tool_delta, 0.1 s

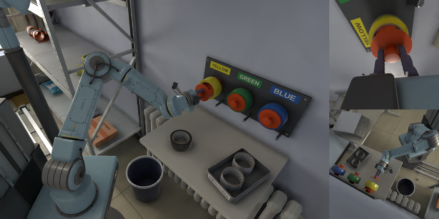R 171 533 785, 73 4 68, -4 100 -2, 29. Base. Camera 746, 0 63 77, 100 -1 0

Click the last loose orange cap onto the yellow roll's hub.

R500498516504500500471 B500500500
